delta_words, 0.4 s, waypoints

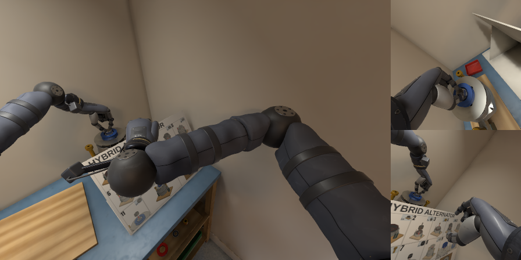R -156 301 346, -12 82 56, -18 -58 80, 32, tips 15 14 124, 15 79 126, 6 44 74, -10 40 66, -21 39 59. L -381 392 537, 1 100 2, -58 2 -82, 2, tips 21 -35 123, 17 -59 125, 6 -45 63, -10 -43 57, -22 -41 51. Base. Camera 618, 0 60 80, 100 0 0

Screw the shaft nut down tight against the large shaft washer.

R left 1 down 1 away 3 tipleft 1 close 1t500500500i500501500m500500500r500500500l500500499 L right 2 down 9 near 1 tipnear 2 cw 1 close 2t497483494i503520492m500500500r499500499l500500500 B500500501
